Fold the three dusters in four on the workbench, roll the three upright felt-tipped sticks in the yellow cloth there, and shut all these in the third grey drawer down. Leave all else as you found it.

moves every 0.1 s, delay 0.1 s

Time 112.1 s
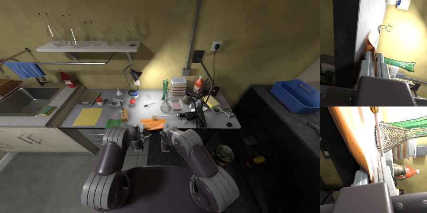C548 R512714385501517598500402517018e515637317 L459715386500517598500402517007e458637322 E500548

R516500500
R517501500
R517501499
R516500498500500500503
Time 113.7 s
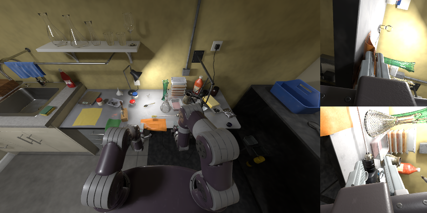C548 R529682366492544589496410544036e532592318 L459715386501517598500402517007e458637322 E500548

R504460489492498499500
R503460491492498499500
R503462493492498499500
R502465494493498499503
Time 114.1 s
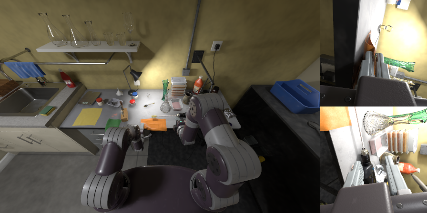C548 R531665361490555583493416555041e537567308 L459715386501517598500402517007e458637322 E500548

R501473496494498499500
R500481498496499499500
R500490499498500500500
R499497499
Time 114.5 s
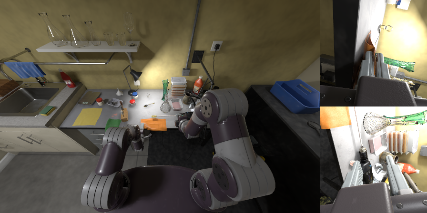C548 R531654360489561578491421560044e540553296 L459715386500517598500402517007e458637322 E500548

hold
hold
L500498499500501504500
L501496499500502508500
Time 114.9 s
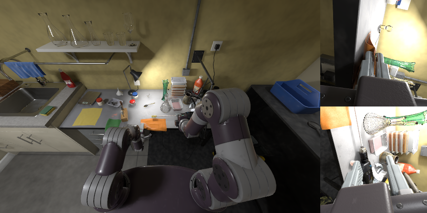C548 R531653360489561578491421561044e540552295 L459715386501518598501402518007e458637322 E500548

L501494499500502513500
L502492499500503516500
L503491500500503517500
L504491500500503517500
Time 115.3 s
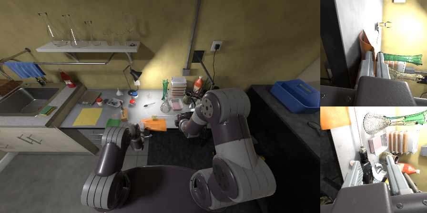C548 R531653360489561578491421561044e540552295 L460711386501518598522404517007e458634322 E500548

L505491500501503518500
L506492499501503518500
L506492499500503517500
L507492500500503517500
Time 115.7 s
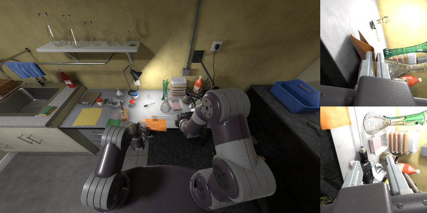C548 R531653360489561578491421561044e540552295 L462707386501517598547413515007e460630323 E500548

L508492500500503517500
L509492500500503517500
L510493499500503518500
L511494500501503518500
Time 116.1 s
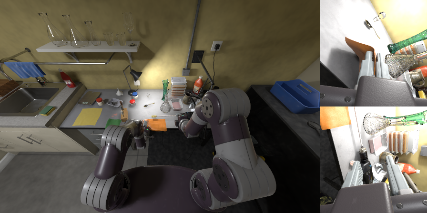C548 R531653360489561578491421561044e540552295 L466704386501518598569429512007e463626323 E500548

L511495500500503517500
L511495500500503517500
L511495500500503517500
L513495500500503517500
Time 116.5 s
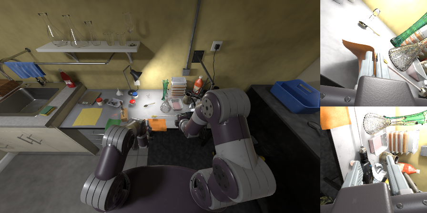C548 R531653360489561578491421561044e540552295 L471701386501518598586450508007e468624323 E500548

L513496500500503517500
L514497500500503517500
L513497500500503518500
L514498500500503518500
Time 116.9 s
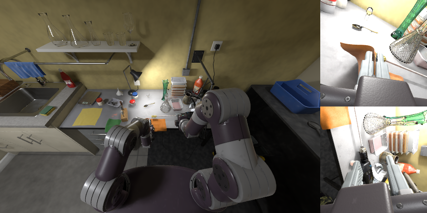C548 R531653360489561578491421561044e540552295 L477699386501518598597475504007e473622322 E500548

L514498501500503517500
L514499501500503517500
L514500500500503517500
L514501500500503517500
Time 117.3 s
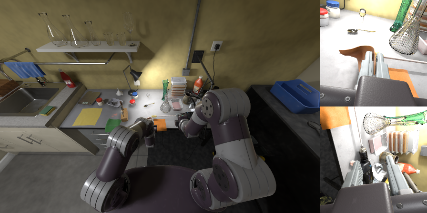C548 R531653360489561578491421561044e540552295 L483698387501518598600501499007e478621321 E500548

L514501500500503517500
L514502500500503517500
L513502501500503517500
L513503501500503517500
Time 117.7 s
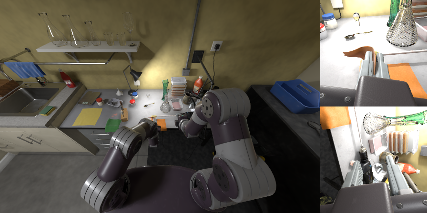C548 R531653360489561578491421561044e540552295 L489699388501518598596527494007e483621320 E500548

L513504501500503518500
L513504501500503518500
L511505500499503517500
L511505501499503517500
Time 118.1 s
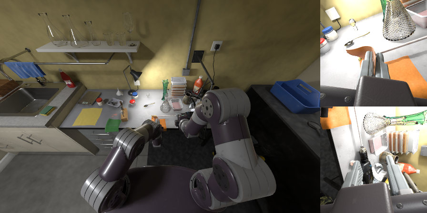C548 R531653360489561578491421561044e540552295 L495700388500518598585553490007e487623319 E500548

L510504506500504517500
L510502511500503516500
L509502512500503516500
L508503510500503516500
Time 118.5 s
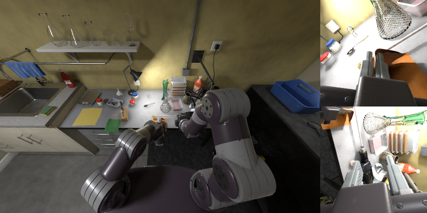C548 R531653360489561578491421561044e540552295 L499702392500518598568572486007e489625319 E500548

L507504506501503516500
L507504503501503516500
L506505501500503516500
L505507498500503516500
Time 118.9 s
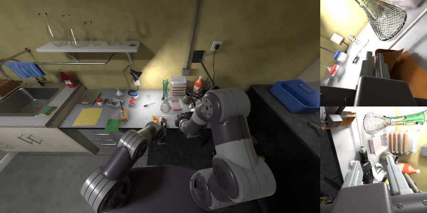C548 R531653360489561578491421561044e540552295 L503703395501517599547587485007e490629319 E500548

L505510496500503517500
L504512495500503516500
L503511494500503515500
L502510493500503513500
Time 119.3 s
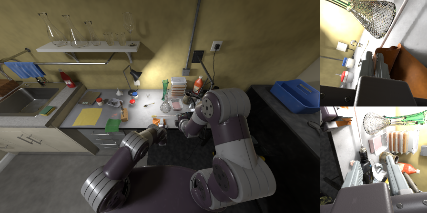C548 R531653360488561578491421561044e540552295 L505707394501517599523596483007e492633318 E500548

L501510490499502511500
L500510487499501510500
L500509484499502509500
L500508484499502508500
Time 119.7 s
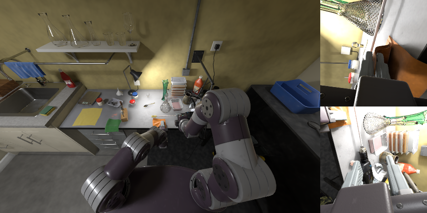C548 R531653360488561578491421561044e540552295 L505711389501518598506598482007e493636316 E500548

L499505490500501505500
hold
hold
hold
hold
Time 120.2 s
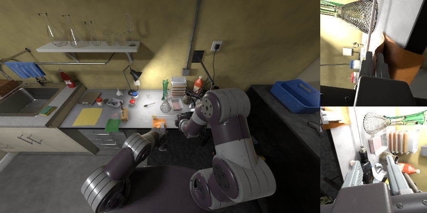C548 R531653360488561578491421561044e540552295 L505713386501519598500598481007e494637314 E500548

hold
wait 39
L502501499500499498500
L504501499500499496513
L503500500500499494500
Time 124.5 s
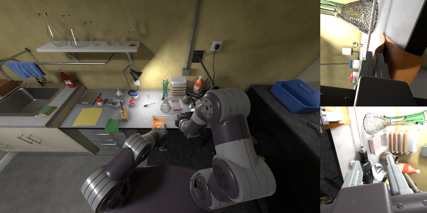C548 R531653360488561578491421561044e540552295 L506713386501519598502598481008e494637314 E500548

L501499500500498491500
L500499500500498487500
L499500499500497484500
L499500499500496483500
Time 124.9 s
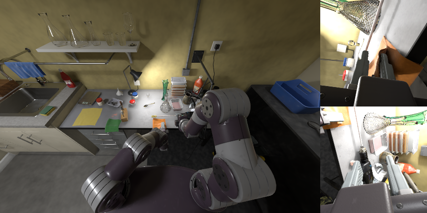C548 R531653360488561578491421561044e540552295 L507713386501519598518596481020e495636314 E500548

L499500499500497483503
L499500499499497483500
L500500500499497483500
L500499500500496482500
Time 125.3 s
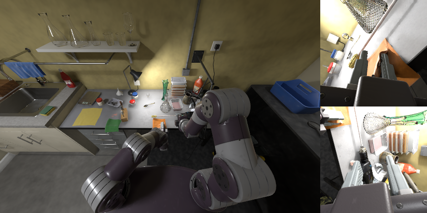C548 R531653360488561578491421561044e540552295 L507712386501520598544588482023e494636314 E500548

L500499499500496482500
L500499499500497483500
L499499499500497483500
L499498499499497483500
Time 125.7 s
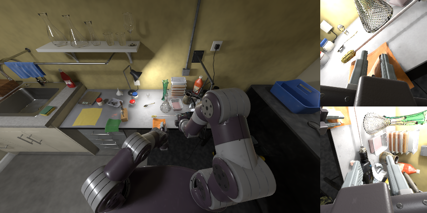C548 R531653360488561578491421561044e540552295 L507712386501520598566573485023e494635313 E500548

L501498499499497483503
L507498499499497485500
L513497499499497487500
L515495498498497488500
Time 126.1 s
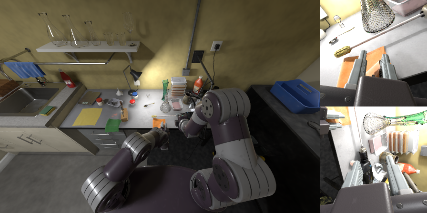C548 R531653360488561578491421561044e540552295 L509711386501522598583554487026e495634313 E500548

L516494497498497489500
L510494497498499490500
L504494496497500491503
L500493495497501493500
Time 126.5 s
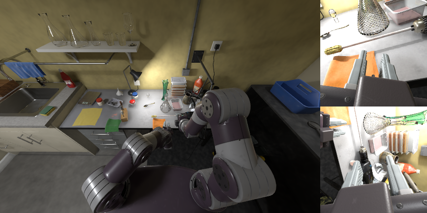C548 R531653360488561578491421561044e540552295 L514708385502525597591540488026e498630311 E500548

L500492493497502493505
L500491491497502493500
L500491489496502494500
L500490487497502494500
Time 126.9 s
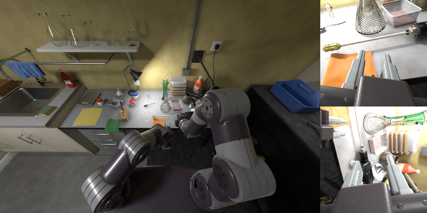C548 R531653360488561578491421561044e540552295 L515704381507530595594529484031e498623311 E500548

L500488486497501493503
L499488485497501493500
L499489485497502494500
L499493490
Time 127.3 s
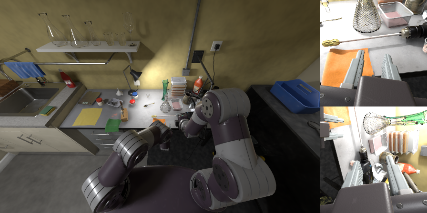C548 R531653360488561578491421561044e540552295 L515699375513534593596519480034e497614310 E500548

L499498497500500499500
hold
hold
L500500499
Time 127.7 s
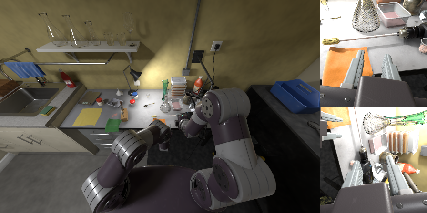C548 R531653360488561578491421561044e540552295 L514698374514534593597517480034e497611309 E500548

hold
R499500499 L498499498500501499500
R499499499 L494497497498501498500
R499497500 L489495496497502496500
R498495499499499500500 L486492495496503494500
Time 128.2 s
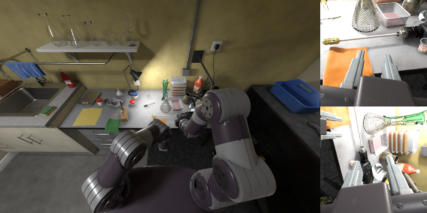C548 R531653360488561578491421561044e540552295 L513697373515535592597515479034e496610310 E500548

R498494499 L483490494495503492503
R498493500499500499500 L481487494494503491500
R497492500499500499500 L480485494493503491500
R497491500499499500500 L481485495493502492500
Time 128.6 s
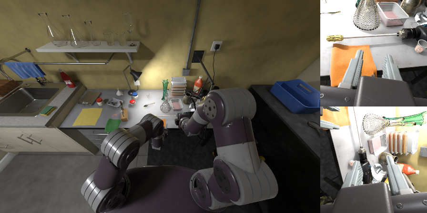C548 R531650361488562577491422562044e541550292 L507692371523540589596502474037e488601312 E500548

R498491501499499500500 L482484496493500492500
R498491501 L482482496492499491500
R497490501499500500500 L483481497492498491503
R497490501498499500500 L484481498493496491500
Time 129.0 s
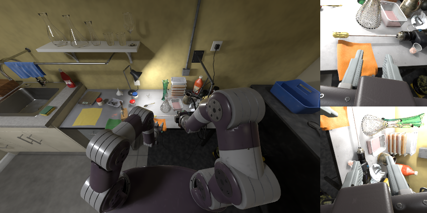C548 R530646362488564576490423563044e541547289 L499685369529547583596487474037e478590313 E500548

R497490501 L485480498493494491500
R497489502499500499500 L486479499492492492500
R497489502499500499500 L487478500492491491500
R497489503499499500500 L487477501492490491500
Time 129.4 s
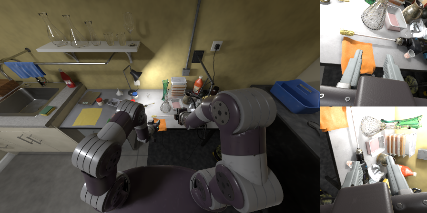C548 R529641363487565575489424565044e542544285 L492676368529553580595472484040e471578311 E500548

R497489503498499500500 L488475502492489491503
R497489504 L489473503492489490500
R496488505498499500500 L489472504492489490500
R496487505 L490471504492488491500
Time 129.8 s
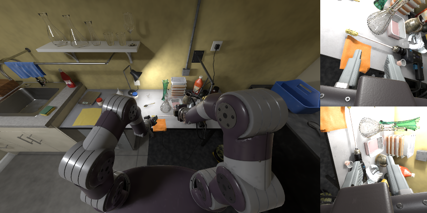C548 R528636365487567573488426566044e542542282 L487664369525558577590458503043e466565305 E500548

R496487505499500499500 L490470505493488491500
R496487506498500499500 L491469506493488490500
R496486507498499500500 L492469506493488490500
R496485508498499500500 L492468506493488490500
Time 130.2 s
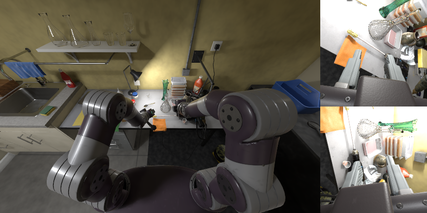C548 R526630367487570571487428568044e542540280 L483651372520564574581446524043e462554297 E500548

R496485508 L492468507494488490500
R496485507499500500500 L493470507494489491500
R497485508499500499500 L494472506495489492500
R496486508498499499500 L494473506496489492500
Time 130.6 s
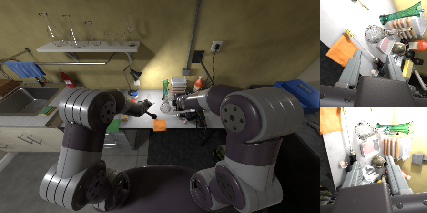C548 R524623371486571569486430570044e542539279 L479637375517569571566439543043e459547289 E500548

R495486507e499499501 L494475506496490492500e497487493
R496488506499499501500 L495478506496491493500
R498489505 L497483504497493495500
R498491505499500500500 L498485504498494495500
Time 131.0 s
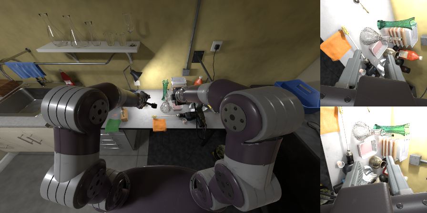C548 R523618375486573567485432571044e542539279 L477626378515571568551435557043e457542285 E500548

R498491505 L497486504498494496500
R498489505 L496486504498493496500
R497485509499500500500 L495478507497491494500
R496480514 L495470511496489492500
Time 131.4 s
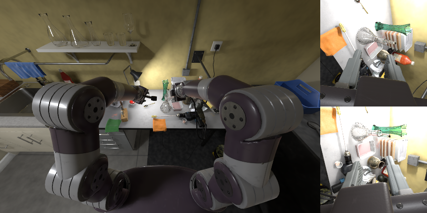C548 R522613378486574566485432572044e542538279 L476620380513573567540434563043e457540284 E500548

R496476517499500499500 L495467514496489492500
R496476519499500499500e499501505 L496467517497490494500e500495506
R497476522499503500500 L496468520498490495500
R499476525499507500500 L496470523499489496500
